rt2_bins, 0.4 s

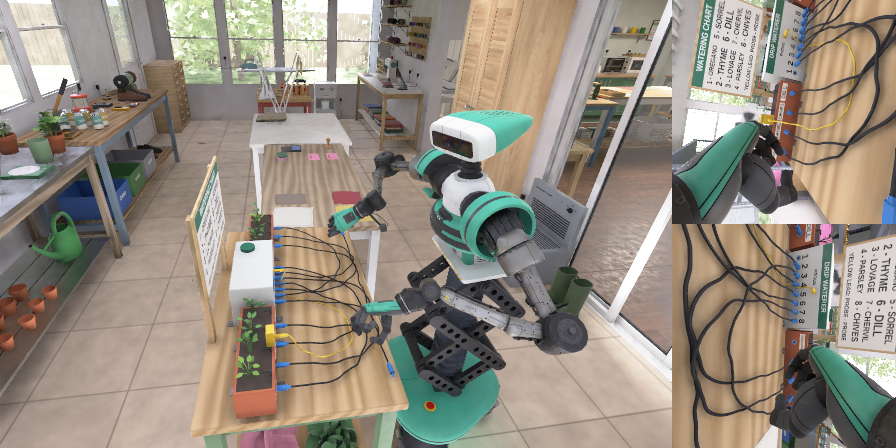R 444 -216 108, 32 -60 -73, 83 55 -8, 12, tips 18 27 107, 17 66 108, 7 43 74, -10 40 66, -21 39 60. L 446 347 112, 44 43 -79, -82 55 -16, 12, tips 17 -28 107, 17 -66 107, 6 -43 75, -10 -40 66, -21 -39 60. Base. Camera 640 1030 864, -14 -86 -49, -99 14 3

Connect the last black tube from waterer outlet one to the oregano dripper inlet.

0 98 54 94 150 120 62 222 128 128 128 128 128 128 128 128 128 128 128 128 128 128 128 91 130 92 134 139 200 223 128 128 128 128 128 128 128 128 128 128 128 128 128 128 128 128 128 128
